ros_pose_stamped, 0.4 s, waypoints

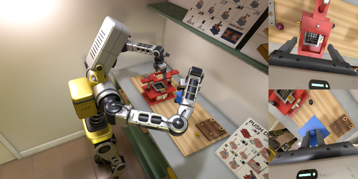R 517 -187 295, 15 27 -95, 86 -50 -1, 21. L 526 114 232, 21 0 -98, 1 -100 0, 106. Base. Camera -76 -742 987, 30 68 -66, 91 -41 0
right_pose: {position: {x: 0.5172, y: -0.1865, z: 0.2951}, orientation: {x: -0.857, y: -0.491, z: -0.136, w: 0.081}}
right_gripper: {position: 0.0211}
left_pose: {position: {x: 0.5264, y: 0.1144, z: 0.2323}, orientation: {x: 0.995, y: 0.004, z: 0.103, w: 0.001}}
left_gripper: {position: 0.1062}
base: {forward: 0.0000, left: 0.0000, turn_left: 0.000}

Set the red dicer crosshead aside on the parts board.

right_pose: {position: {x: 0.5170, y: -0.1865, z: 0.2957}, orientation: {x: -0.856, y: -0.491, z: -0.136, w: 0.081}}
right_gripper: {position: 0.0114}
left_pose: {position: {x: 0.5265, y: 0.1145, z: 0.2224}, orientation: {x: 0.995, y: 0.004, z: 0.103, w: 0.001}}
